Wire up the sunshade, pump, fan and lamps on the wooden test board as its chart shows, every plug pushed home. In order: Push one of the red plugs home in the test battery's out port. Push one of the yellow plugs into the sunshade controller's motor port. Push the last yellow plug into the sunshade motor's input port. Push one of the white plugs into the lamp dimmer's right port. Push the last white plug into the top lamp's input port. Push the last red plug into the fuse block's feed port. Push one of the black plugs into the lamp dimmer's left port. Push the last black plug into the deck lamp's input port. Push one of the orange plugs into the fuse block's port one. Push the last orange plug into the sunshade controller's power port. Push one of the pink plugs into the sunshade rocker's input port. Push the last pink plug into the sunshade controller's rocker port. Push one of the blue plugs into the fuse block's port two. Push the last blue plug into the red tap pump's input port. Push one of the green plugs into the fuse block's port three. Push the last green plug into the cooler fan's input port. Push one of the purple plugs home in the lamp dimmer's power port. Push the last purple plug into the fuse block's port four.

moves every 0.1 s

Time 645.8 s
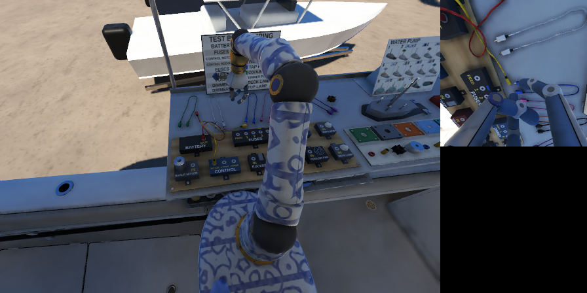C555 R522625400500600500561501579028t500529602i517509646m484509646e542553322 E492555

hold
hold
R503499497499486500500
R507497494498471500500
R509497494498466501500
R509497494498466501500
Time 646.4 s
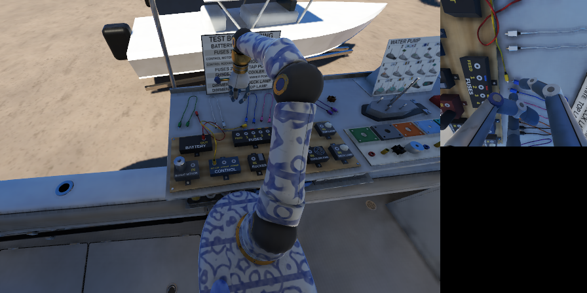C555 R525624398500600497531503595028t500529602i517509646m484509646e544553322 E492555

R508498494498466500500e512502500
R508498495498466500500
R509499496498466500500
R508500496498465499500
R507501496498465499500
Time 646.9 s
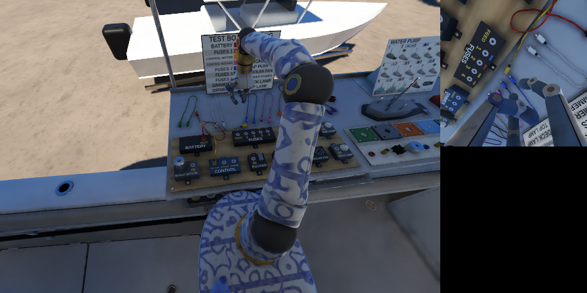C555 R529623395503600494467506594028t500528602i517509646m484509646e549553321 E492555

R507503496498466499500
R507505496499466499500
R506506497499466499500
R506508497499466498500
R505511498499466498500
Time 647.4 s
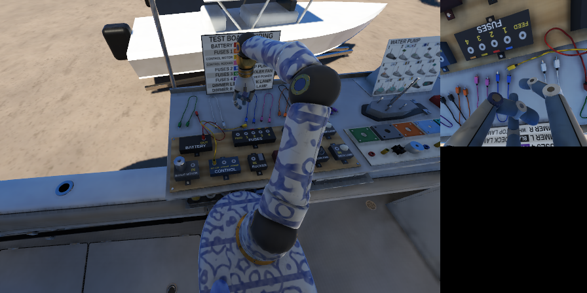C555 R533627394509600495417510555028t500529602i517509646m484509646e552553320 E492555

R505514498500466499500e511502499
R504518499500465499500e513503499
R503524499500465499500e512504501
R502529499500467499500e512506502
R501529500501470499500
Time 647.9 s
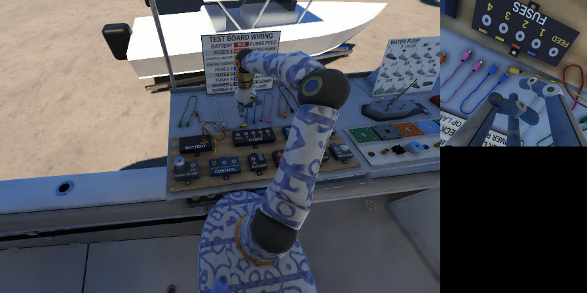C555 R535638393512599501401512493028t500529602i517509646m484509646e559556321 E492555

R501525500501475500500
R500514500500486500500
R500505500500496500500
hold
hold
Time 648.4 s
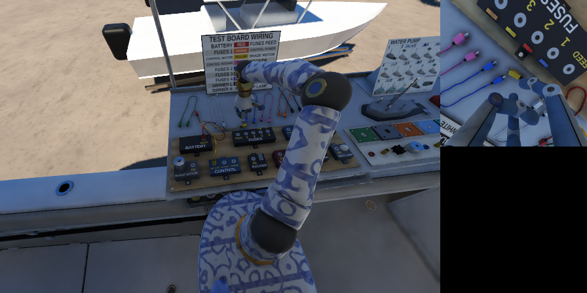C555 R535645393512599504405513470028t500529602i517509646m484509646e561558322 E492555

hold
R503507500501500498500
R505516501501500497500
R506521501501500496500
R507521501501499496500
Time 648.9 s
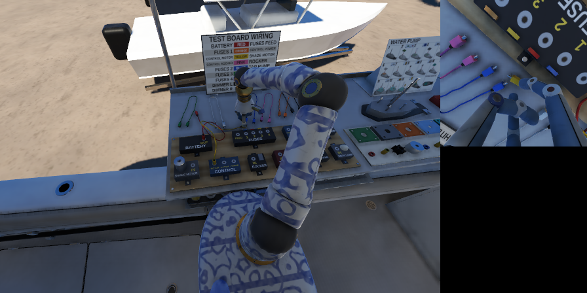C555 R538652394517598505406517470028t500528602i517509646m484509646e560559323 E492555

R504518500501499497500
R501515500501500499500
R500508500
R500502500
R499499503
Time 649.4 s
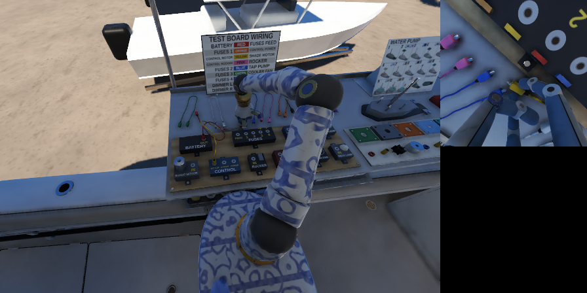C555 R538658394518598506407519470028t500529602i517509646m484509646e560561325 E492555

R498500507
R498500509
R497500508
hold
R499498501
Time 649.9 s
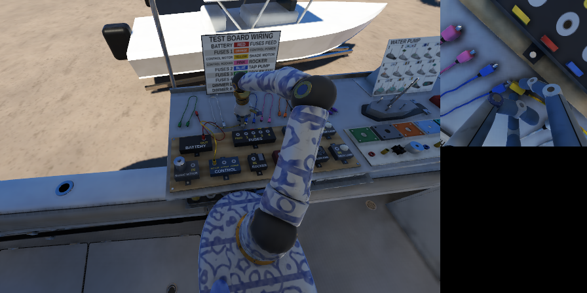C555 R537658397518598506407519470028t500529602i517509646m484509646e559563327 E492555

R500491499
R499483498500500501500
R497478497499500502500
R495478496499500503500e504494493
R493480496499500504500
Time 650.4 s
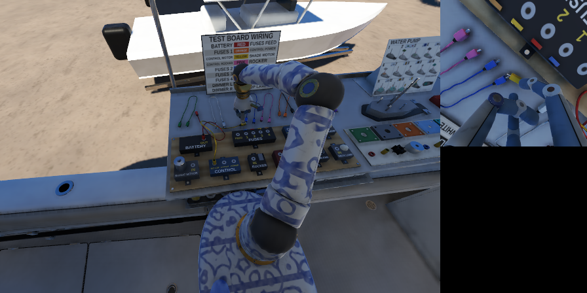C555 R535648396515599505406516470028t500528602i517509646m484509646e559560324 E492555

R495484496498500503500
R497491498499500502500
hold
hold
hold
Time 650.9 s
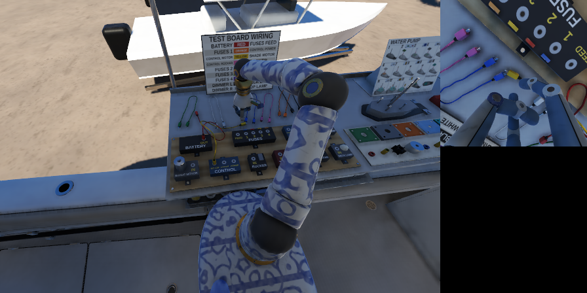C555 R534645395512599505406513470028t500528602i517509646m484509646e560558323 E492555

hold
hold
R501514500500498498500
R503527501500497496500
R503529501501497496500
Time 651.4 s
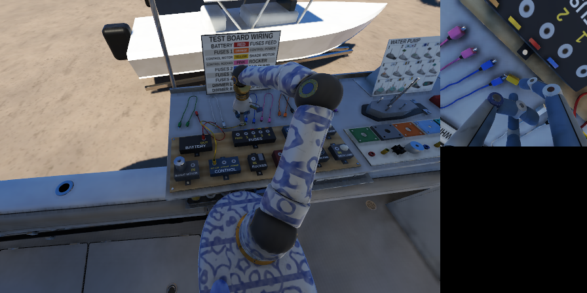C555 R535651395515599504407516467028t500529602i517509646m484509646e559560325 E492555

R503522501502497497500
R501512499501498498500
R500504500
hold
hold
hold
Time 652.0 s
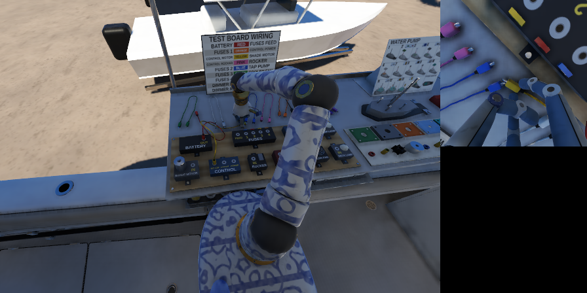C555 R535657396518598506408519465028t500529602i517509646m484509646e559562326 E492555

R500501500
R500502500
R500503500
R500503500
R500503500
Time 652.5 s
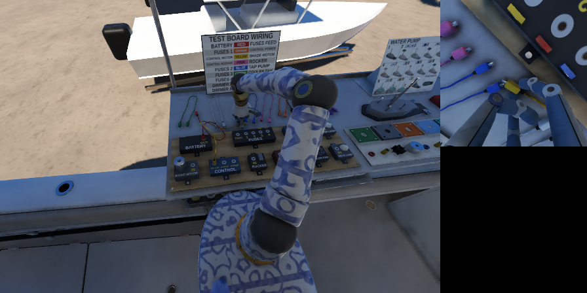C555 R535658396518598506408519465028t500528602i517509646m484509646e559563327 E492555

R500503499
R500504499
R501500500i500501501m500501501
Ri500502502m500503502
Ri501503502m499504502
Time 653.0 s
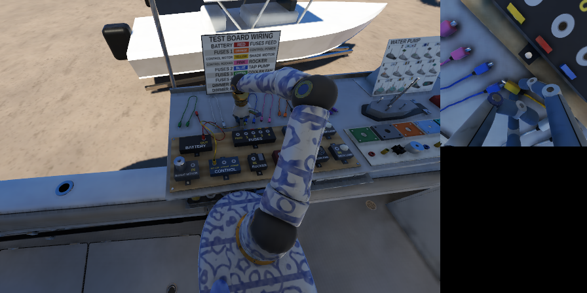C555 R535658396518598506408519465028t500528602i516510647m484509647e559563327 E492555

R500500500
hold
Ri502502500m498503500
Rm498502500
R500499499i503501499m497501499
Ri503500499m497499499
Ri499499500m501498500
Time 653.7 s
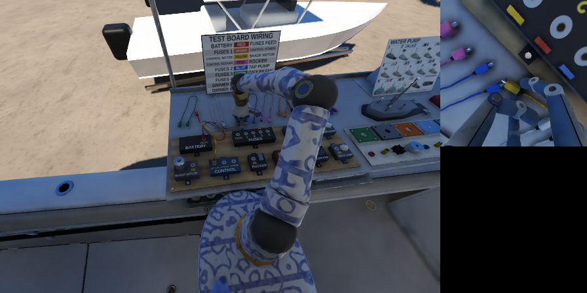C555 R536658396518598506408519465031t500529602i518511646m482511646e559562327 E492555

hold
hold
Ri499499500
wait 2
R500499500
hold
R500499500501500500500
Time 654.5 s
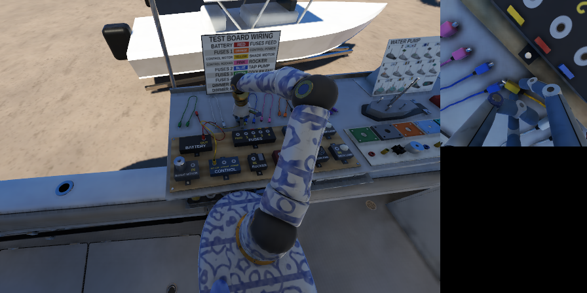C555 R535658396518598506408519465028t500528602i517510647m484509647e559562327 E492555

hold
hold
hold
Ri490494499m510494499
Ri483490490m517490490
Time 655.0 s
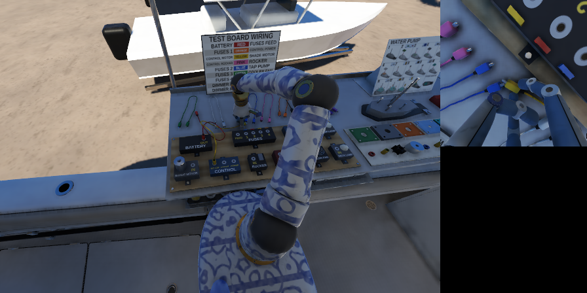C555 R536658396518598507408519465023t500529602i514507647m487507647e559562326 E492555

Ri483490490m517490490
Ri482492489m518492489
Ri480497488m520497488
Ri478500488m522500488
Ri478501489
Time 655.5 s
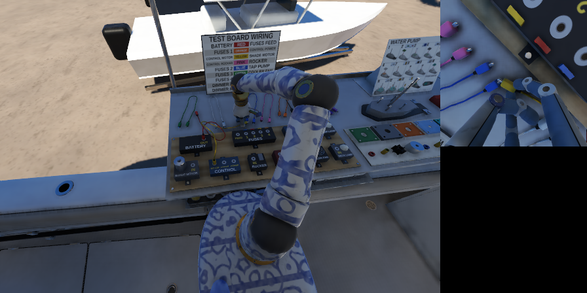C555 R535658396518598507408519465019t500528602i512502644m488501644e559562326 E492555

Rt500500499
Rt500499498i479499488
hold
hold
hold
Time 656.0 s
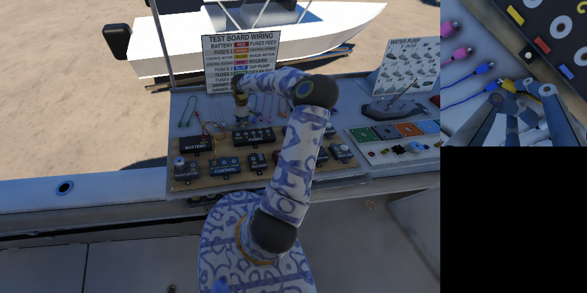C555 R535658396518598507408519465019t500528600i512503644m488502644e559562326 E492555

R500487495498500504500
R499473489496500508500
R498461483495500511500
R497454480494500514500
R497448478493500516500
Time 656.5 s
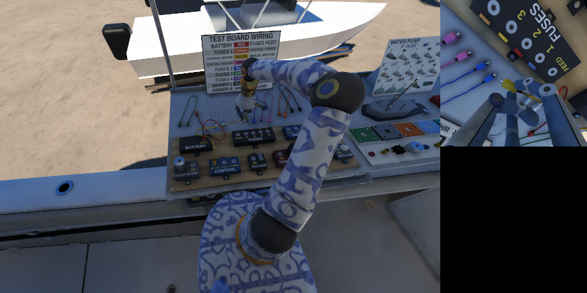C555 R534640388500600500406500465018t500527600i512503644m488502644e564556318 E492555

R497446477493500517500e520489475
R494446476493500518500
R490448474492500519500
R479456470492500518500
R468467468492501517500
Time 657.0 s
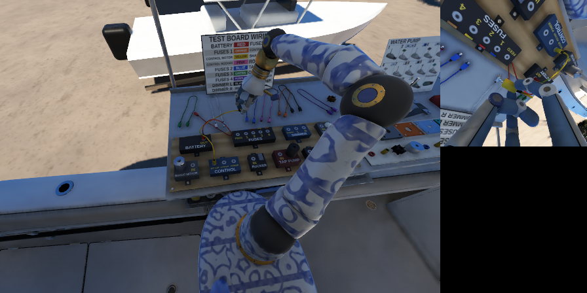C555 R525614373468594489412466467018t500527600i512503644m488502644e572549305 E492555

R458481468493501516500
R452492469494501514500
R449498469494502513500
R448500470495502513500
R448500470496502512500
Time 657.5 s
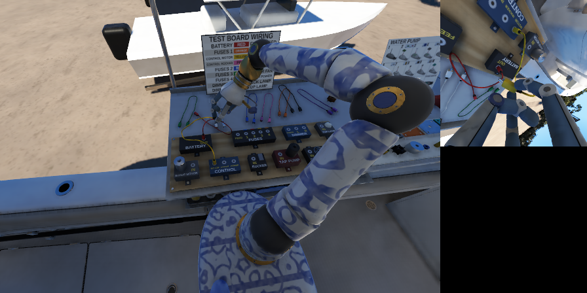C555 R498611357447583482421444474018t500527600i512503644m488502644e572546299 E492555

R449502469496501512500e504502501
R451507468495502513500e507506504
R456515467495502513500
R466527466497502511500
R476538467497502510500
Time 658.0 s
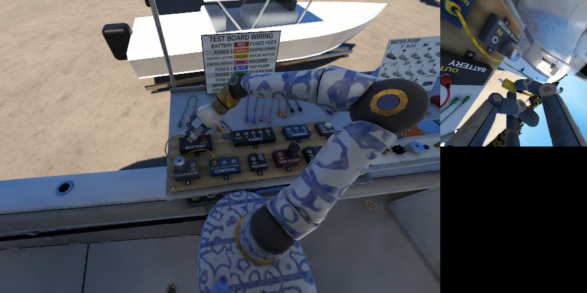C555 R476618341432570479433429480018t500527600i512503644m488502644e575549301 E492555

R488542471497502509500
R497541476498502506500
R500534480499502504500
R500525485500501503500
R500514492
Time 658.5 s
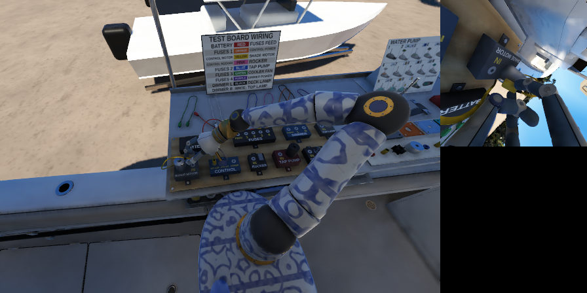C555 R473637329424561479441421484018t500527600i512503643m488502644e583560308 E492555

hold
hold
R499500500
hold
hold
R498507499
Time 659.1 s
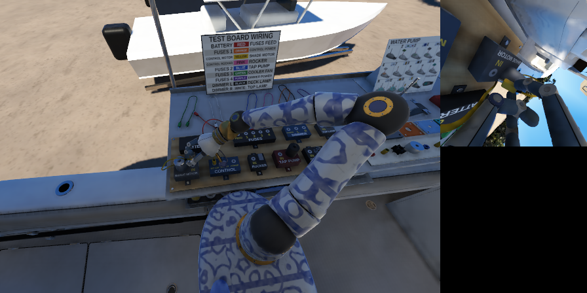C555 R473638329424562479441421484018t500528600i512503643m488502644e583560308 E492555

R497514499
R497513499
R498509499
R500506499
R501504500
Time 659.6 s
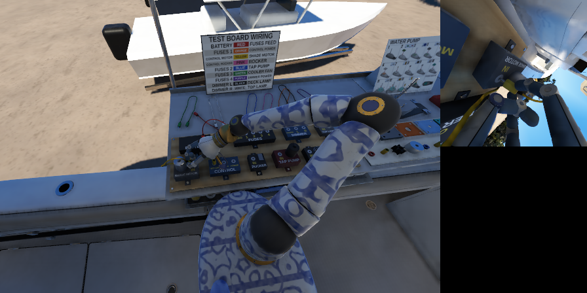C555 R473642329424561479441421484019t500527600i512504643m488504644e583563311 E492555

R504502501
R508501501
R511500502501500496500
R510500502502500492500
R505500501503500487500
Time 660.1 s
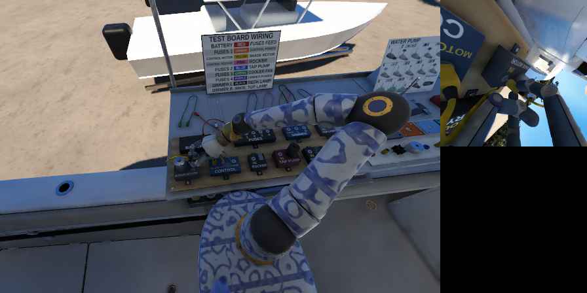C555 R477642329428566480436425483020t500528600i512506644m489506644e582559307 E492555

R501499500504500484500
R499498500505501482500
R499498499505501483500
R499499499503500489500
hold
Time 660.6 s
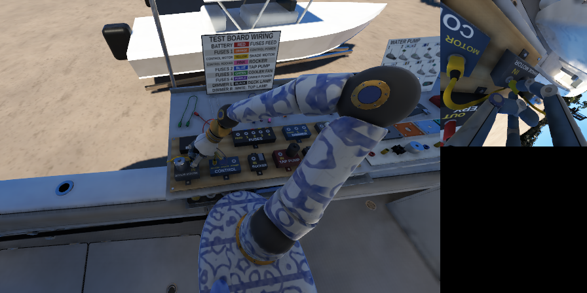C555 R478642330448584486419446479020t500527600i512506644m488506644e563542299 E492555

hold
hold
hold
R501502501
R501505501
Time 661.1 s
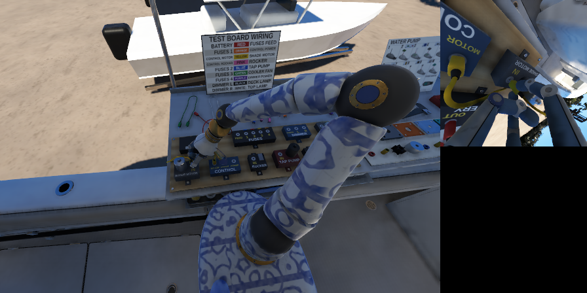C555 R478642330449585486418447478020t500527600i512506644m488506644e563542299 E492555

R500506501
R500506500
R500507500
R499508500
R499509500
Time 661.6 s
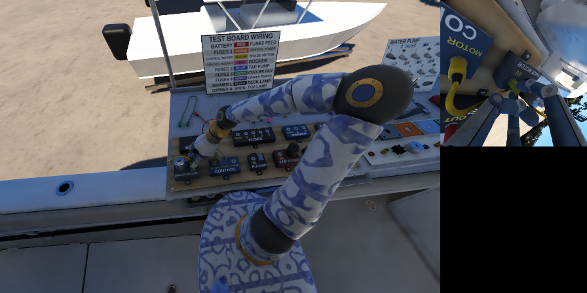C555 R477644330449585486418447478020t500527600i512507644m489506644e562543301 E492555

R499508500
R499509499
R498508499
R498508499
hold
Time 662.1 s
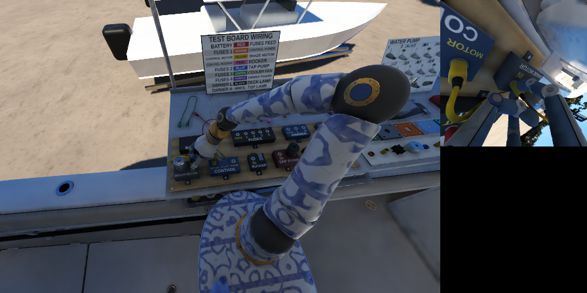C555 R478646330448584486418446478020t500528600i513507643m489506643e562543302 E492555

hold
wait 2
Rt500501502i508505499m492505499
Rt500501500
Rt500500499i508504498m492504498
Rt500500499i507504500m491505500
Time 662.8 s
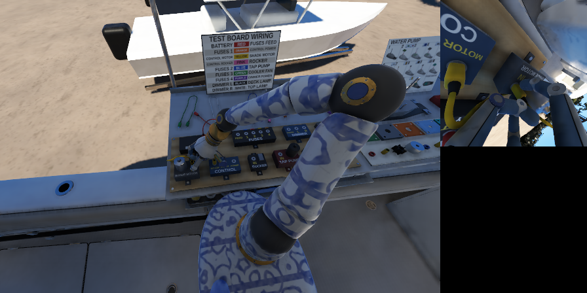C555 R478647330449585486418447478029t500528601i518511642m484510642e562544303 E492555

Ri500500503m498501503
Rt500500501i496497503m503498503
Rt500500501i494496502
Rt500500502i496498502m503498502
Rm501499502
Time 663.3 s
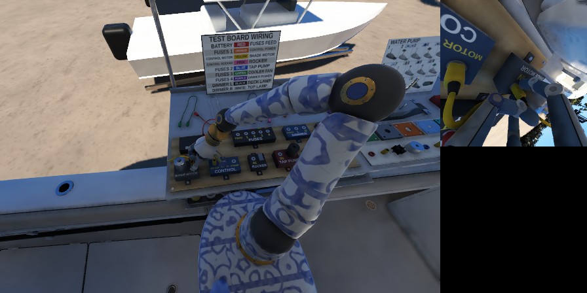C555 R477647330449585486418447478029t500528601i517509645m483510645e562544303 E492555

hold
Ri500500501
hold
R500499500
R503489501501500500500
R505476503502500498500
R504465505502500494500
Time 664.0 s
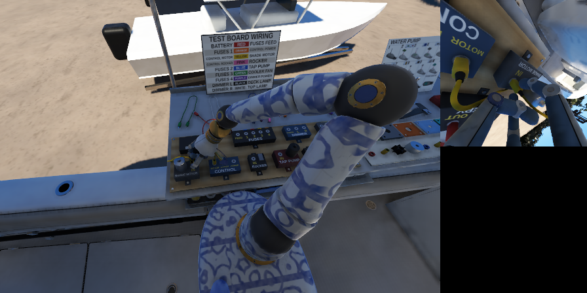C555 R478644330449585487418448478029t500528602i517510647m483510646e562541298 E492555

R499457507503500489500e470476461
R494451508504500484500
R490449508505500480500
R489454508505500481500
R490462507504500484500
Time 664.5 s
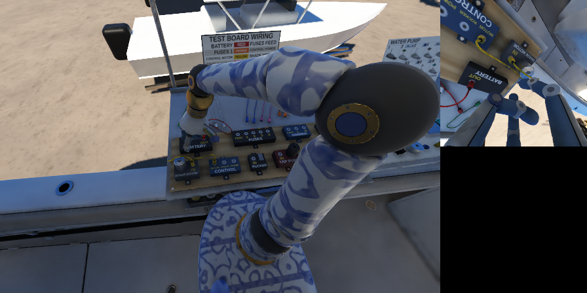C555 R477617335477597495406476475029t500528602i517510647m483510646e541531279 E492555

R495477504502500490500
hold
hold
hold
hold
R500498503500501501500
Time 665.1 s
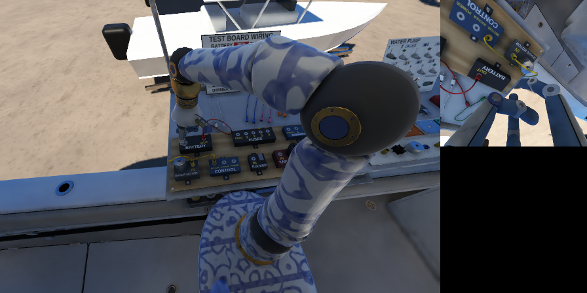C555 R475612336486599496404485475029t500528602i517510647m483510646e538531280 E492555

R501494509499505502500
R504489517498510503500
R506485526497515504500e505503513
R510483534495520504500e506505519
R514484541493525504500e507507525
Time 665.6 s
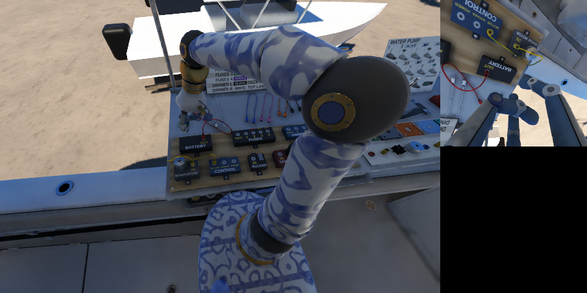C555 R478605347479598496402479498029t500528602i517510647m483510646e541532286 E492555

R519488548492529504500e506510529
R524493552490531502500e502513533
R528500553489533500500e498515535
R530506553489534497500e494517535
R531511550490534493500e488519534
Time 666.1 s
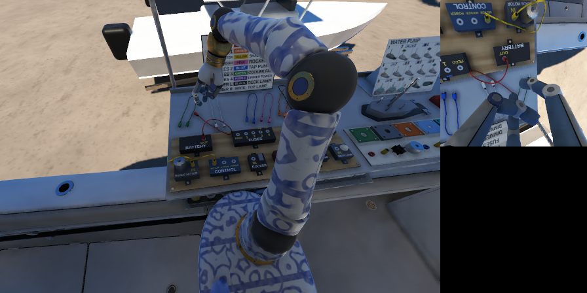C555 R492603374473596491419482556029t500528602i517510647m483510646e541540305 E492555

R530515545492533490500e484520532
R527516539493531488500e480520528
R524513533495529487500e478520524
R519510527498525487500e477518520
R514507521500521487500e478516515
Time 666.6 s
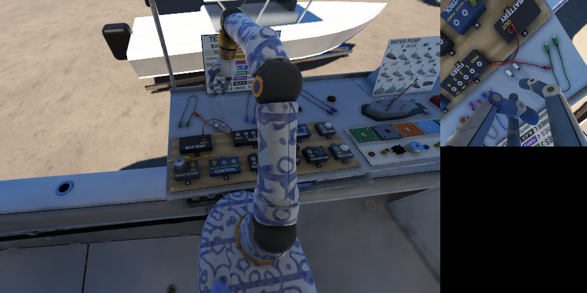C555 R506609393486599490457503590029t500528602i517510647m483510646e531552321 E492555

R509504516501517488500e481513511
R505502511501512490500e485510508
R503500507501508494500e489506504
R501500503501504497500
hold
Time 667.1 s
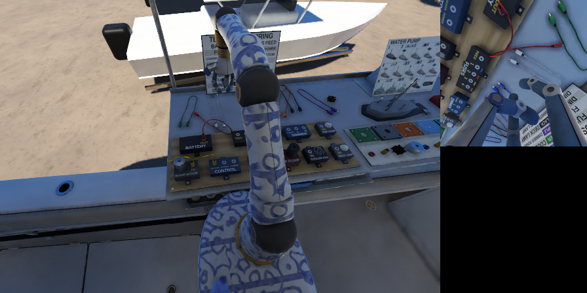C555 R510611400501600492482508598029t500528602i517510647m483510646e524557325 E492555

hold
hold
hold
R500512500497500499500
R500527501494500498500
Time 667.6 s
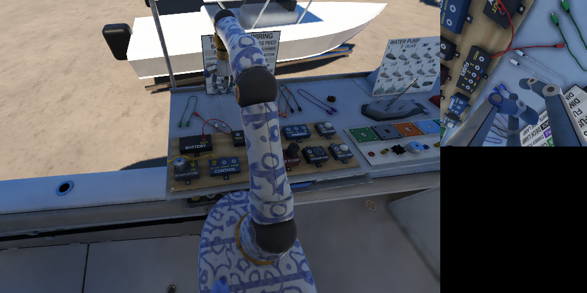C555 R510613400502600491482510598029t500528602i517510647m483510646e523558326 E492555

R500541502492499498500
R500548501492499499500
R500548501493500499500
R500545501495500499500
R500537500496500499500
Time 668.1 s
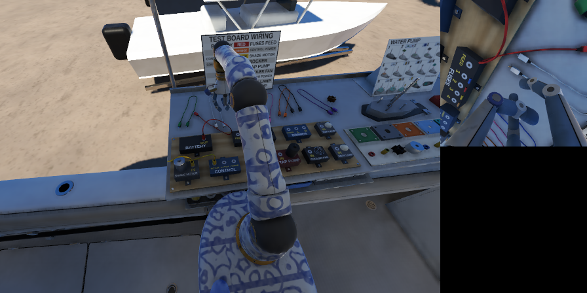C555 R510639400505597476482524595029t500528602i517510647m483510646e522570334 E492555

R500527500
R500514500499500500500
R500504500
hold
hold
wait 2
